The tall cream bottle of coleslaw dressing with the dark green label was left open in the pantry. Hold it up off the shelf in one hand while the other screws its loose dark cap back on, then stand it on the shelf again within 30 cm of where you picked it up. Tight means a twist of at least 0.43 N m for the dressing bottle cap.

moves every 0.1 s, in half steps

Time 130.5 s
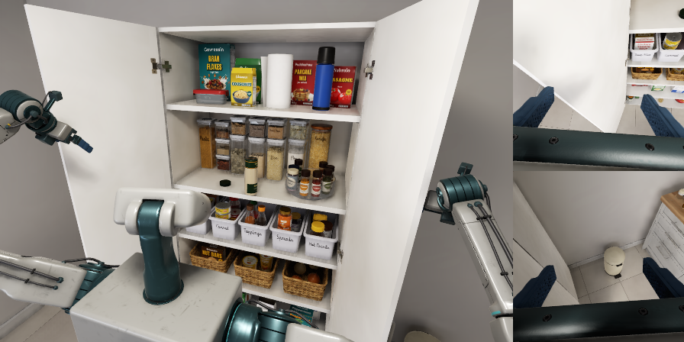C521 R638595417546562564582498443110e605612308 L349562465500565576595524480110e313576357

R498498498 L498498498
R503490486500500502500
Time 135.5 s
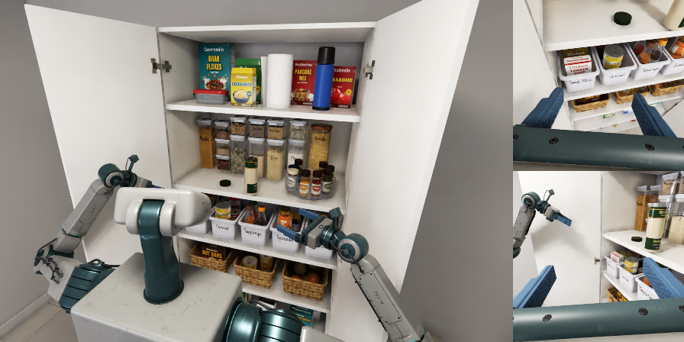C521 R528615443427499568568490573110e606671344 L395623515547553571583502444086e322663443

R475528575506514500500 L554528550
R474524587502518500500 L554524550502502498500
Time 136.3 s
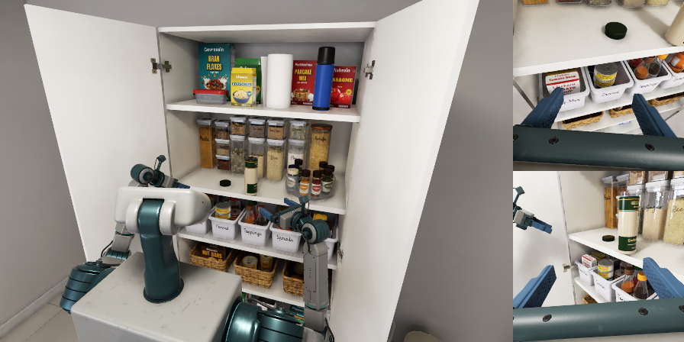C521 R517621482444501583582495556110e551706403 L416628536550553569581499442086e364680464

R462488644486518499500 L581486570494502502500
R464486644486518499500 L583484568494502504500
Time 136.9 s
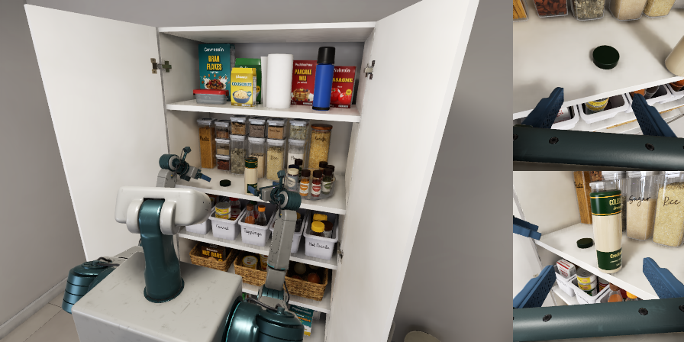C521 R506618520457513589590500544110e516691428 L438625555549558565581499441086e397672474

R467486616492518496500 L558488549
R476488587494516496500 L542488534500498502500
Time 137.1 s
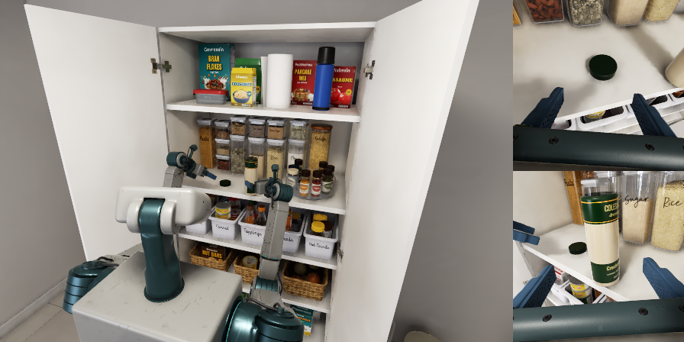C521 R503617530461516591592500539110e510685432 L443625560548559565581499441086e404668475

R486492549 L523492517
hold
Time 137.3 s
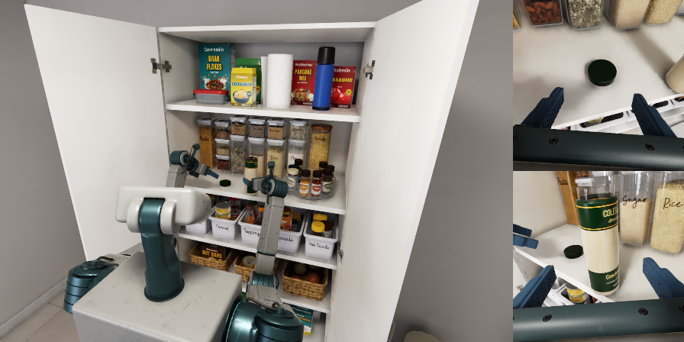C521 R501617535464518591593500537110e507681434 L444624562548559565581499441086e406666476

hold
hold
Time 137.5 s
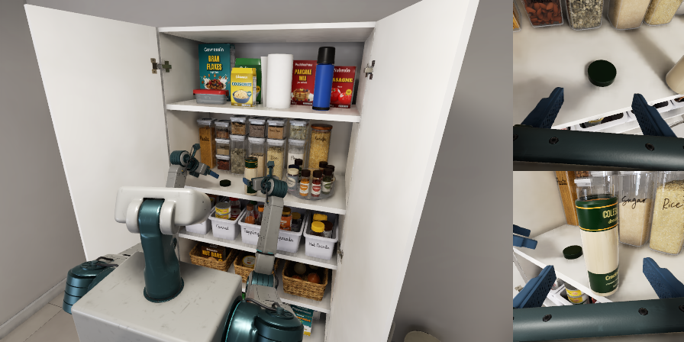C521 R501617535464518592593500536110e507681434 L444624561548559566581500441086e407666476

hold
L502498498
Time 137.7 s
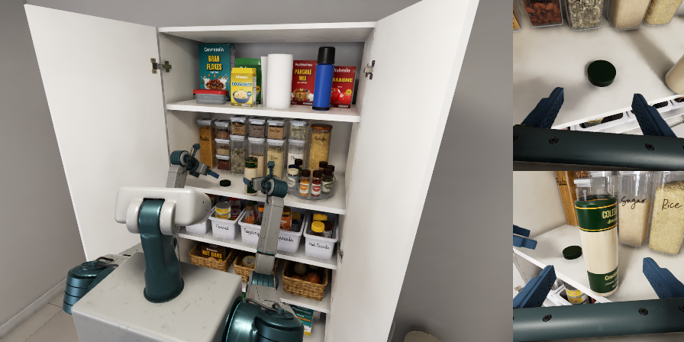C521 R502617535464517592593500536110e507681434 L445624561548559566581500442086e407666476

hold
hold
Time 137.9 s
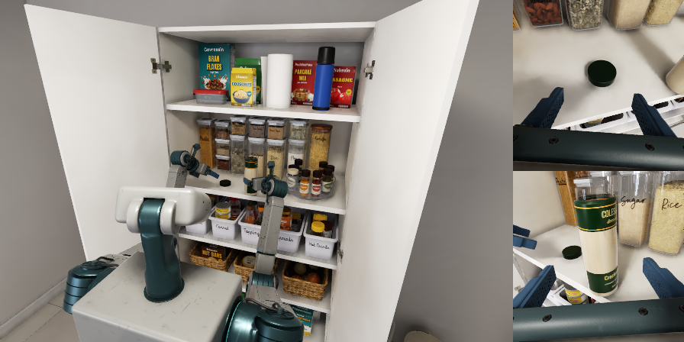C521 R502617535464518592593500536110e507681434 L445624562548559566581500442086e407666476

R504494494 L502494494
L502492494
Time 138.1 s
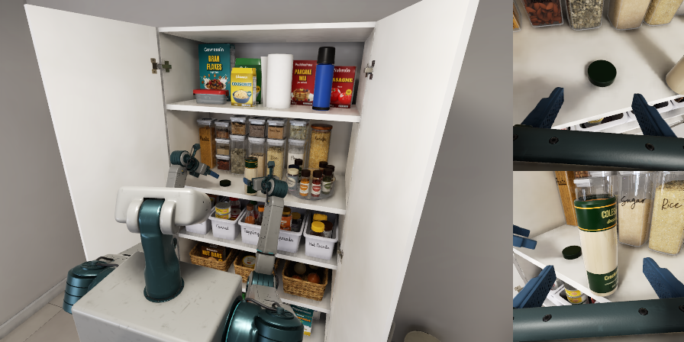C521 R502617535464517592593500536110e507681434 L444624562548559566581500442086e407666476

hold
hold
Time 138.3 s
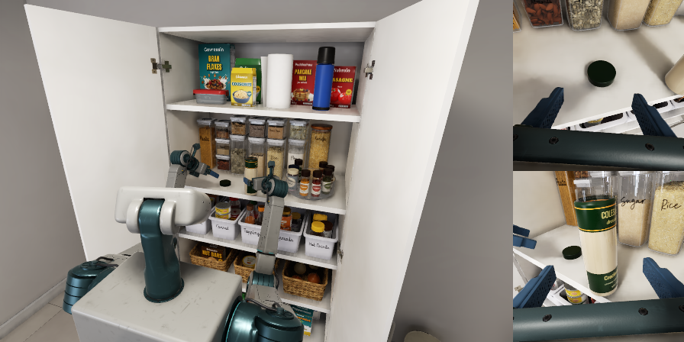C521 R502616535464517592593500536110e507681435 L445623561548559566581500442086e407666476

hold
hold
R496504510
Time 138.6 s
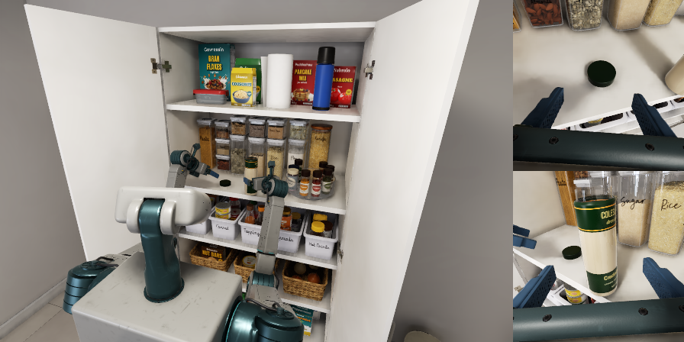C521 R502616535464517592593500536110e507681435 L445624561548559566581500442086e407666476

R491510526
R482518549
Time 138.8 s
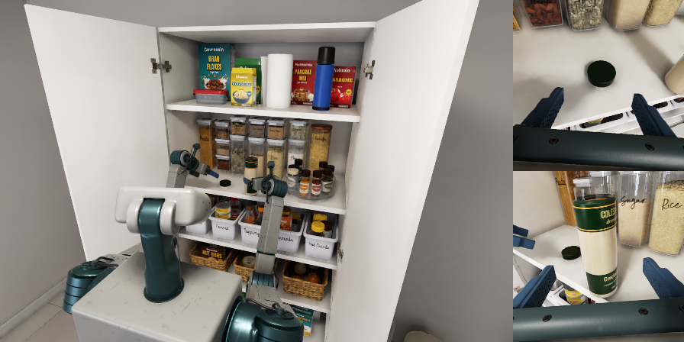C521 R501617537464517592593500536110e507681435 L445623561548559566581500442086e407666476

R477524565
R475524569
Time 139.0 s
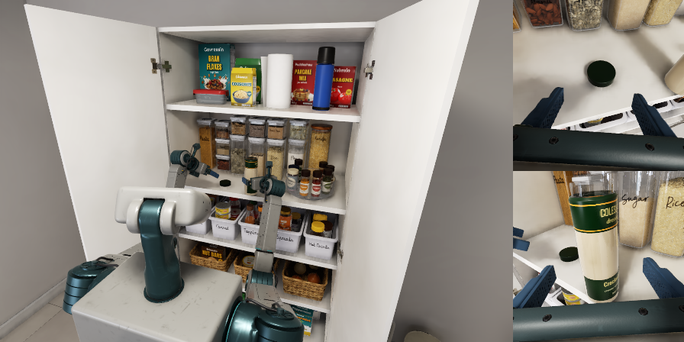C521 R500619542464517592593500536110e506679435 L445623561548559566581500442086e407666476

R475520565
R477514559
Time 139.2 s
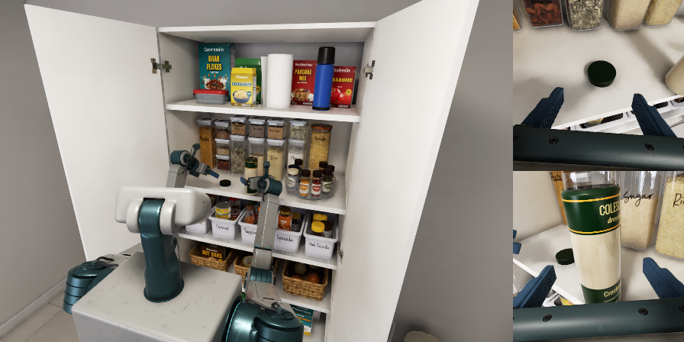C521 R497622549464518592593500536110e505677436 L444624562548559566581500442086e407666476

R478508553500500500472
R482506547 L502496494
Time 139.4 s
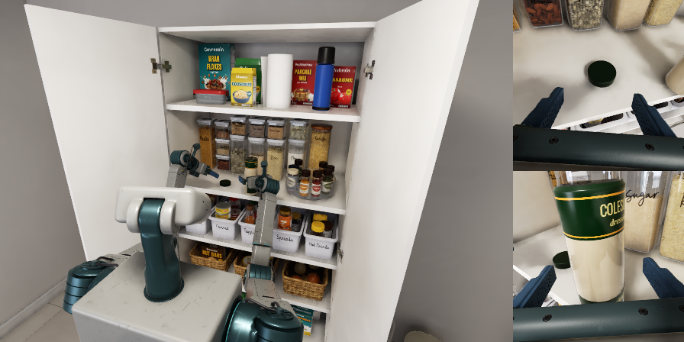C521 R495623554464518592593500536110e504674438 L444624562548559566581500442086e407666476

R486504539
R491502524
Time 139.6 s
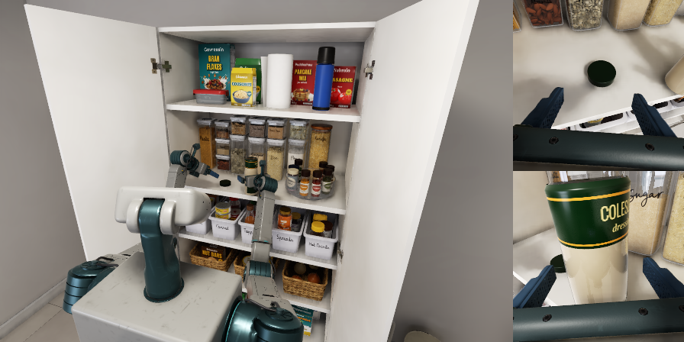C521 R493623558464518592593500536104e504672439 L444624561548559566581500442086e407666476

R496500510
hold
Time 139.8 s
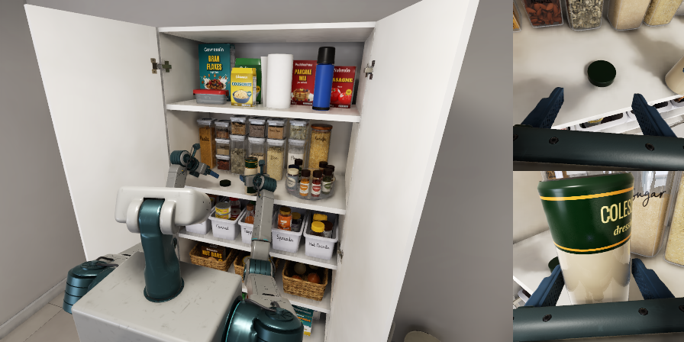C521 R493624560464518592593500536082e504671439 L444624561548559566581500442086e407666476

R502498496502500500460
R502498494500500500460
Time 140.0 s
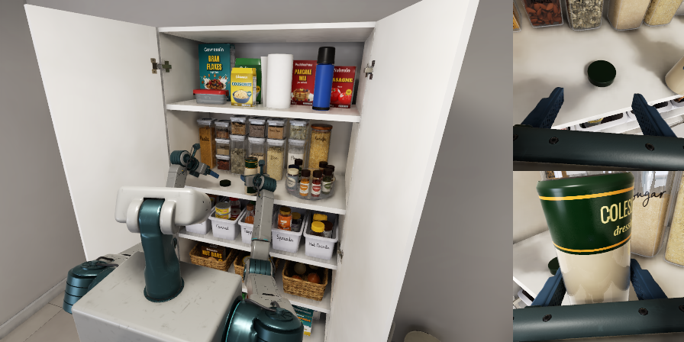C521 R493624560464518592593500536063e504671439 L444624561548559566581500442086e407666476

R502498494500500500460
R502498496500500502490
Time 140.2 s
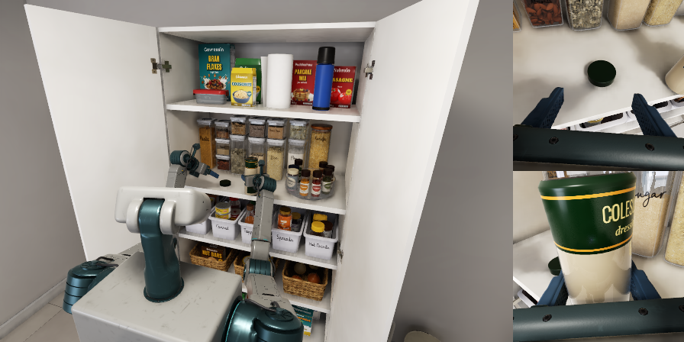C521 R493624560464518592593500536063e504671439 L444624561548559566581500442086e407666476

R502498496500500502490
R502498496500500502490
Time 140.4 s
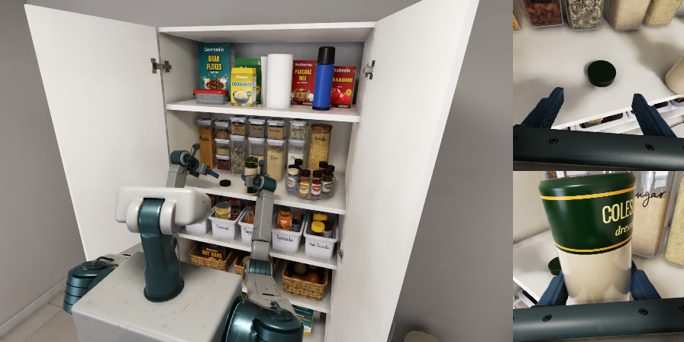C521 R493624560464517592593500536063e504671439 L444624561548559566581500442086e407666476

hold
hold
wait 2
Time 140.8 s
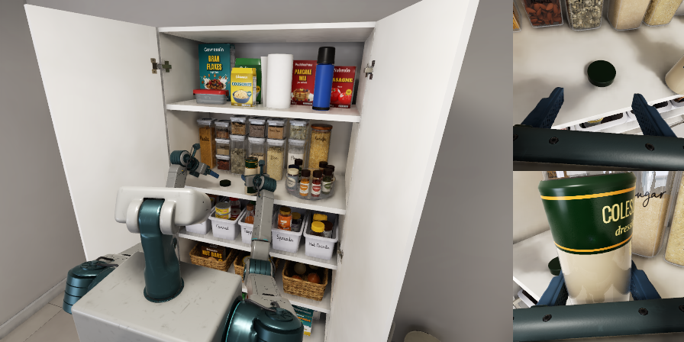C521 R493624560464518592593500536063e504671439 L444624561548559566581500442086e407666476

R504478490
R507462480500502502500
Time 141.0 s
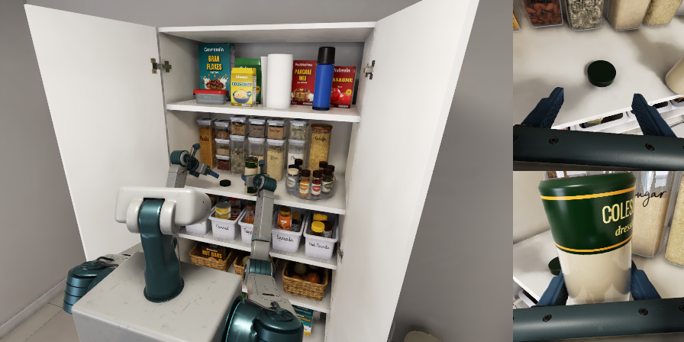C521 R493623560464518592593500536063e504671439 L445624562548559566581500442086e407666476

R518448455
R529450427502504500500 L504494494
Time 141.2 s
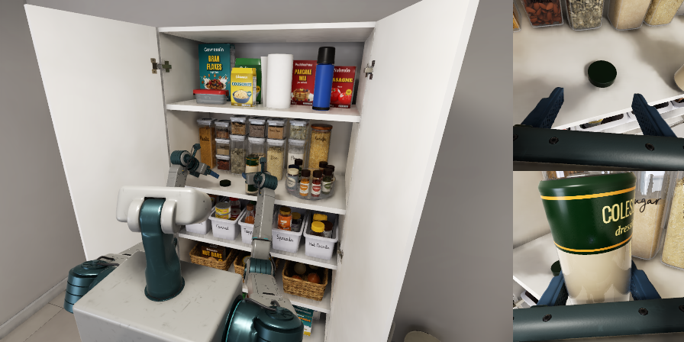C521 R494619557465518592593501536063e505670439 L445624562548559565581499442086e407666476

R542460400502506500500 L508498500
R549470384502506500500 L518506509
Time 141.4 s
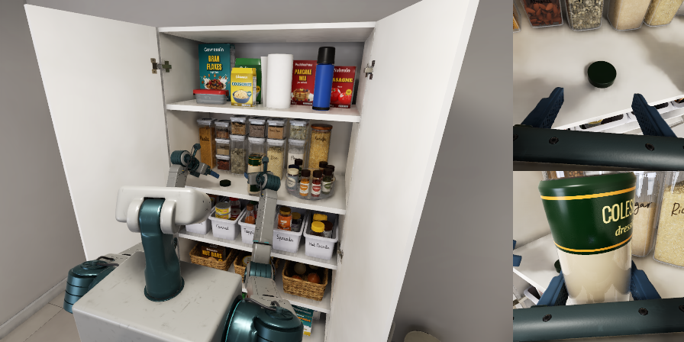C521 R498616548467517593594500534063e505674438 L445624562548559565581499441086e407666476

R554474377500506500500 L529520525500502502500
R555476379500506500500 L540530536
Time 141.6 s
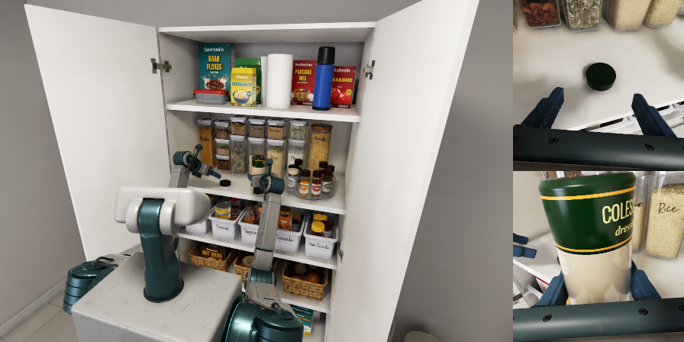C521 R503615537468517593595500532063e506678436 L448626565548559565581500441086e409666476

R553470383500506500500 L546536544
R549468388500506500500 L546536544502502500500
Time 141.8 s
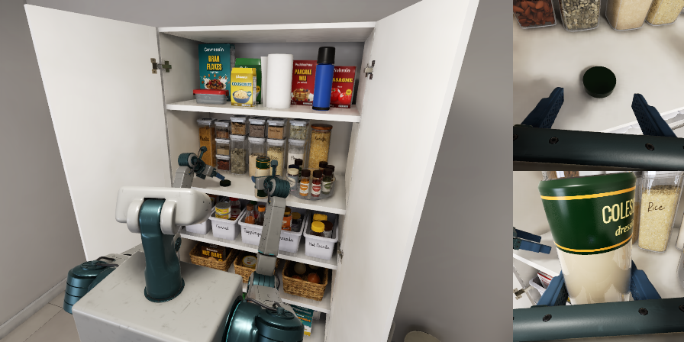C521 R507613528470517594595501530063e508681434 L452630569548559565580500441086e411665475

R542466404 L538530536
R531472425500504500500 L527520525
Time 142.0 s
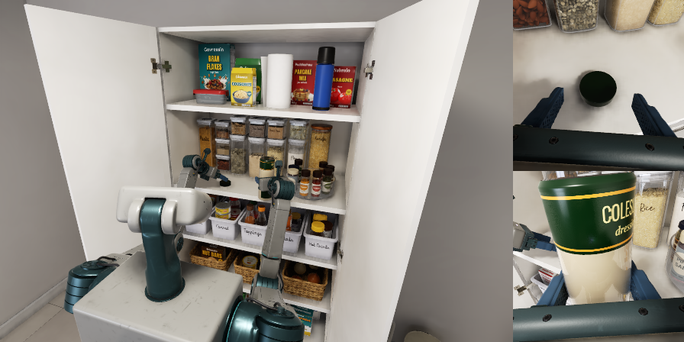C521 R511611520471517594596501529063e511683434 L455633573548559565580500440086e413665475

R518480453 L515508513
R507486476
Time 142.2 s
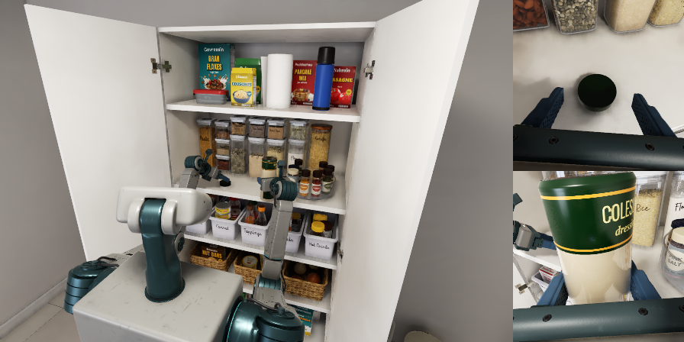C521 R512609516472518594596501528063e513683433 L456634574548559565580500440086e414664475

hold
hold
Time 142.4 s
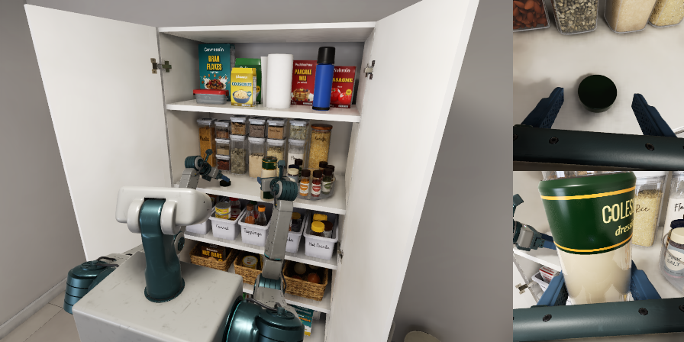C521 R512609516472518594596501528063e513683433 L456634575548559565580500440086e415664475

hold
hold
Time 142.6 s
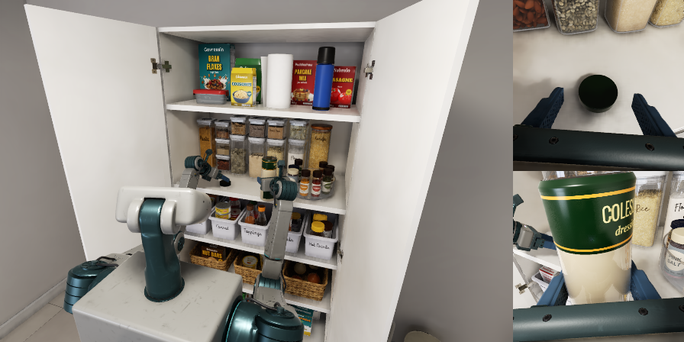C521 R512609516472518594596501528063e513683433 L456634575548559565580500440086e415664475

hold
hold
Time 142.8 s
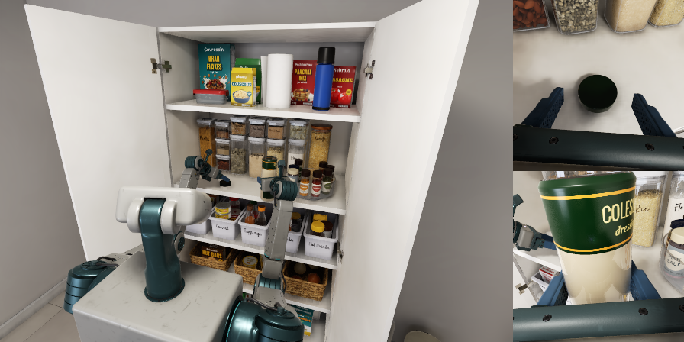C521 R512609516472518594596501528063e513683433 L456634575548559565580500440086e415664475

R500492492 L500494492
hold
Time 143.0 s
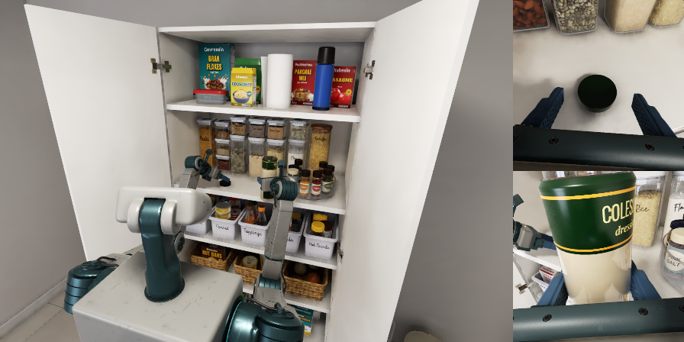C521 R512609516472517594596501528063e513683433 L456634574548559565580500440086e415664475

hold
hold
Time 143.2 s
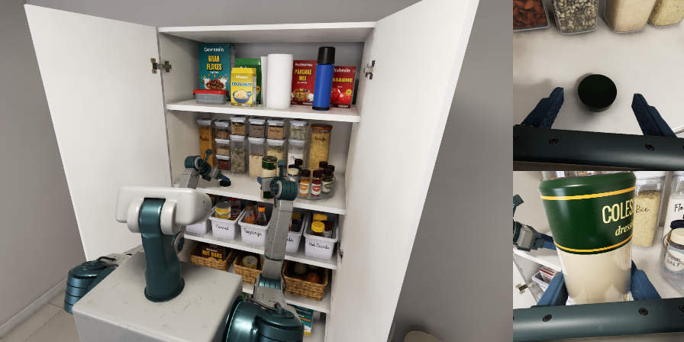C521 R512609516472518594596501528063e513683434 L456634574548559565580500440086e415664475

L508504506
R500496494 L515512517
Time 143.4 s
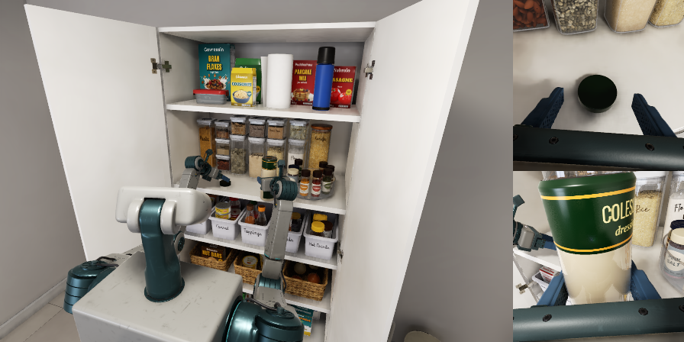C521 R512609516472517594596501528063e513683434 L457635575548559565580500440086e415664475

L521522525500502500500
L523528527
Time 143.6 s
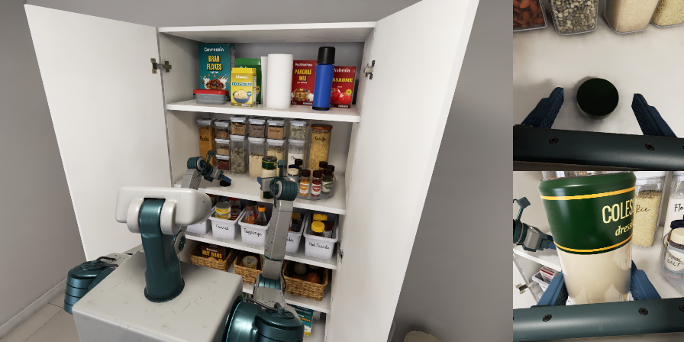C521 R512609516472517594596501528063e513683434 L459637578549559564580500440086e416663475

L521532523
L517530515
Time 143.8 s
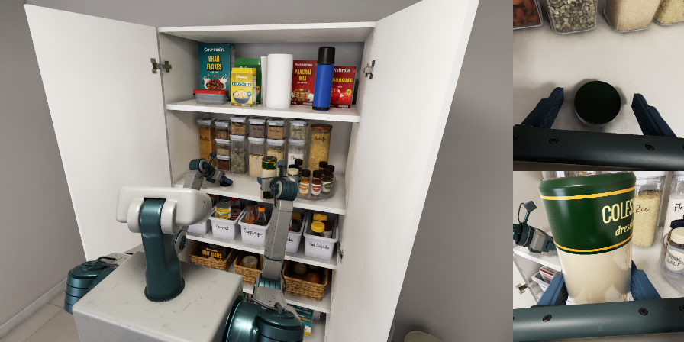C521 R512609516472518594596501528063e513683433 L461640581549559564580500439086e417663475

L508518508
L504508500
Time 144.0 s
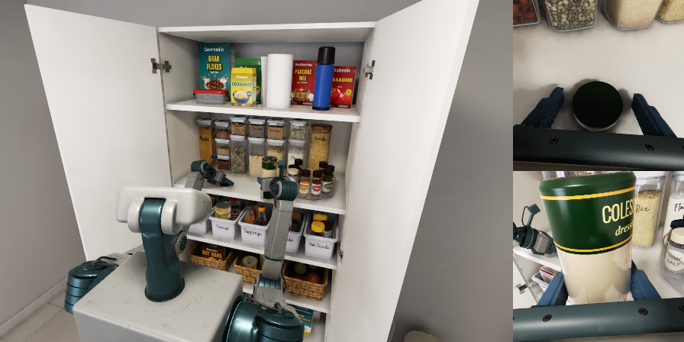C521 R512609516472518594596501528063e513683433 L461642582549559564580500439086e417663475

hold
L500496494500500500460
L500496496500500500460
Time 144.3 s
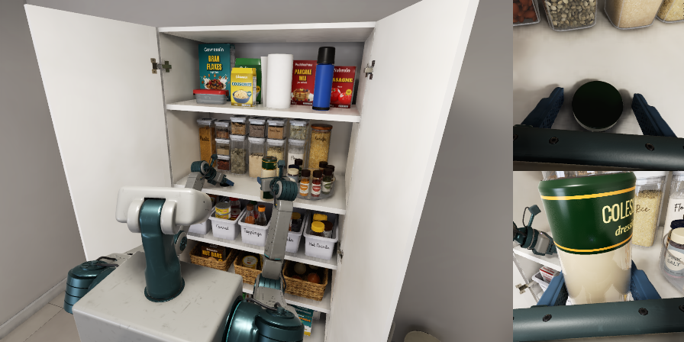C521 R512609516472517594596501528063e513683433 L462642581549559564580500439086e417664475

L500496496500500500460
hold
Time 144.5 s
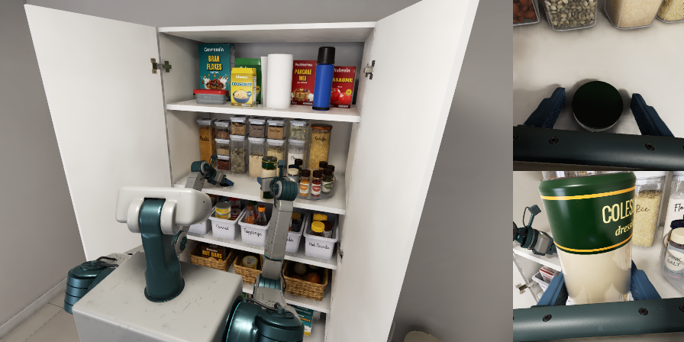C521 R512609516472517594596501528063e513683433 L462642582549559564580500439071e417663475

L500496494500500500460
L500494494500500500490
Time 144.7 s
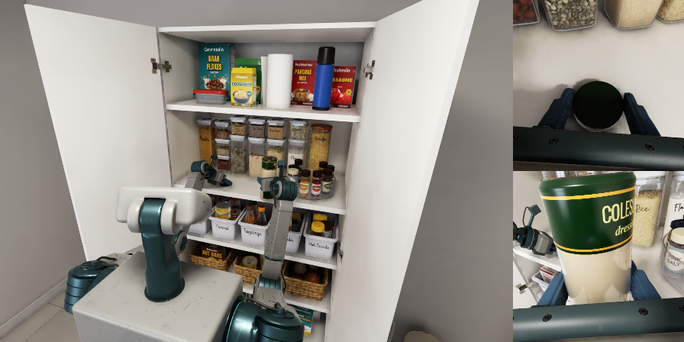C521 R512609516472518594596501528063e513683433 L462642582549559564580500439062e417663475

L500494494500500500490
L500494496500500500490
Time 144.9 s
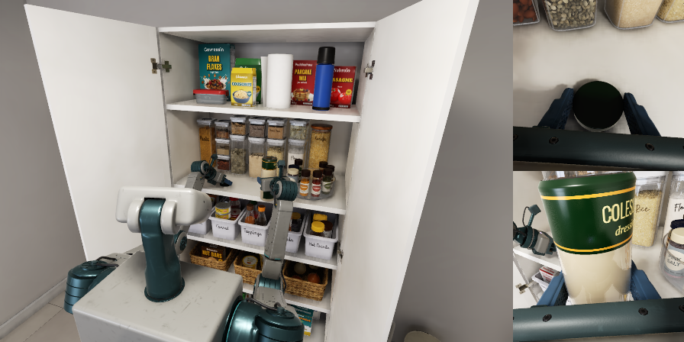C521 R512609516472518594596501528063e513683433 L462642581549559564580500439062e417663475

L500496496
hold
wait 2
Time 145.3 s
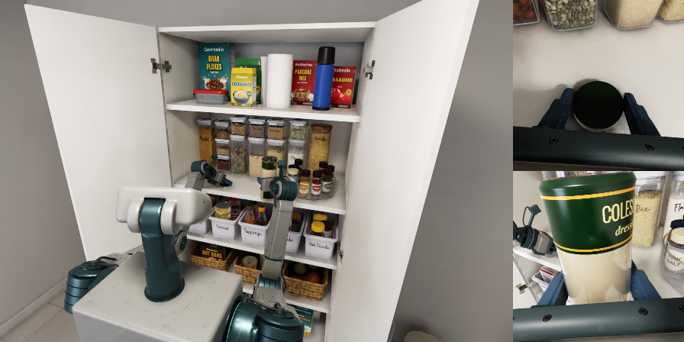C521 R512609516472518594596501528063e513683433 L462642582549559564580500439062e417663475

hold
L496476490502498500500
L495452482
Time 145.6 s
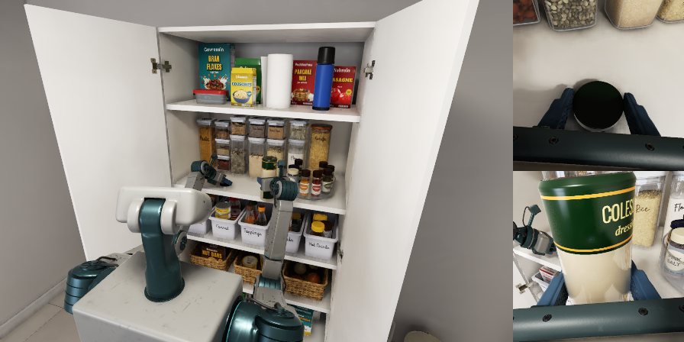C521 R512609516472518594596501528063e513683433 L461642581549559564580500440062e417663475

L504426466502502500500
L520412451500506500500
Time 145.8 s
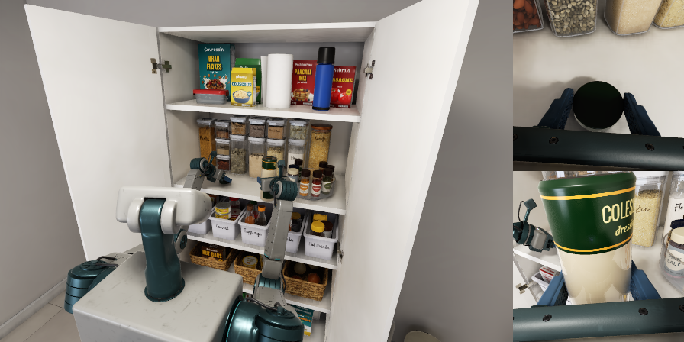C521 R512609516472518594596501528063e513683433 L461637580549559565580500440062e418661475

L537402434500512500500
L549400426500514500500
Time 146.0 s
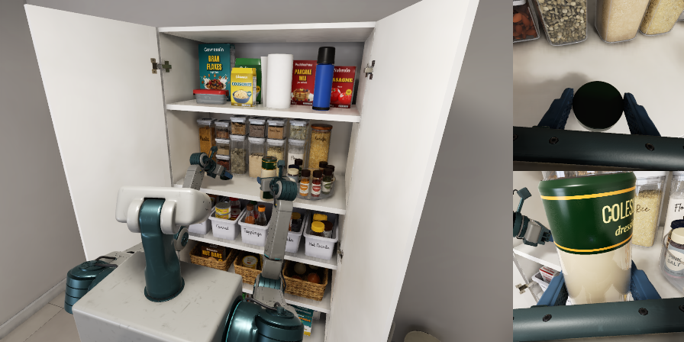C521 R512609516472518594596501528063e513683433 L464629575551559563578500438062e419658476

L552398420500516500500
L552400420500516500500
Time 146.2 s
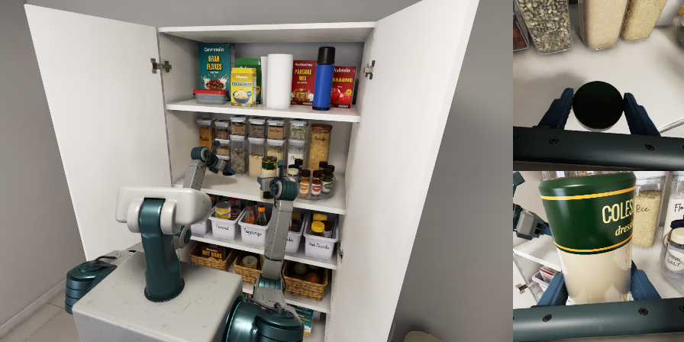C521 R512609516472517594596501528063e513683433 L468620568553559561575500434062e423655476

L552400420500516500500
L552400420500516502500
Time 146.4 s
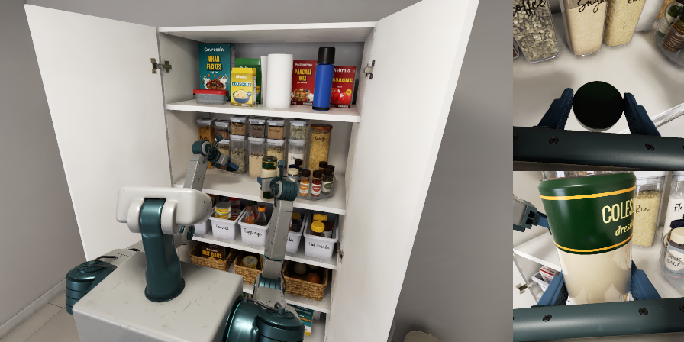C521 R512609516472517594596501528063e513683433 L473612562556559558572500431062e426650476

L554400419498516502500
L554398417498516500500
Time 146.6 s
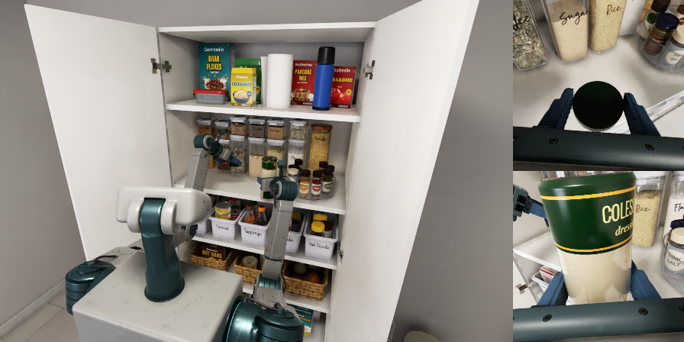C521 R512609516472518594596501528063e513683433 L478603555558559556569501427062e430645476

L554398417500516500500
L552400418500516500500
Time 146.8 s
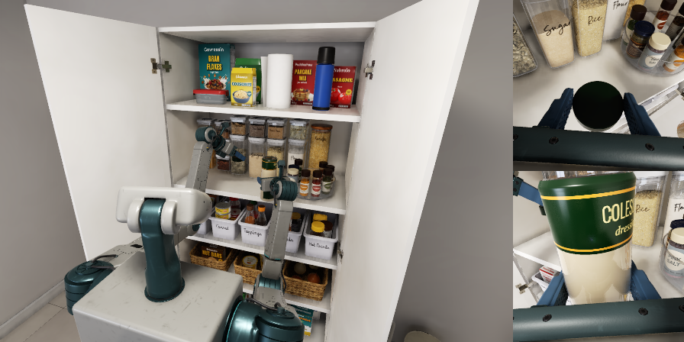C521 R512609516472517594596501528063e513683433 L483595549561559552565500424062e433639475

L552400420500516500500
L554404417500516500500
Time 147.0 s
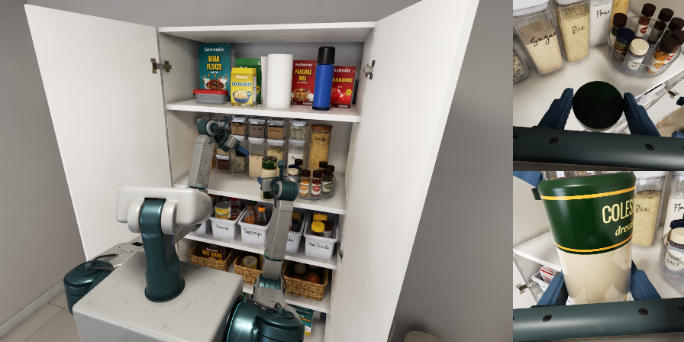C521 R512609516472517594596501528063e513683433 L487586542563560549561500421062e436633474

L560414413500516500500
L570430409500516500500
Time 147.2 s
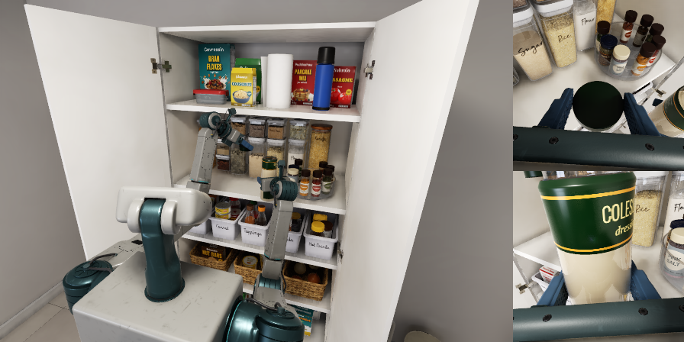C521 R512609516472517594596501528063e513683433 L493579535566560546557500418062e440626473

L582454406500516500500
L590474404500514500500
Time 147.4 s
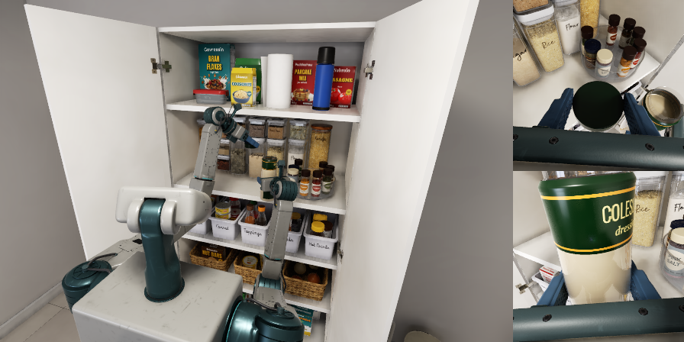C521 R512609516472517594596501528063e513683433 L499574527568560543554500416062e444623470

L592490406500512500500
L588498412500510500500
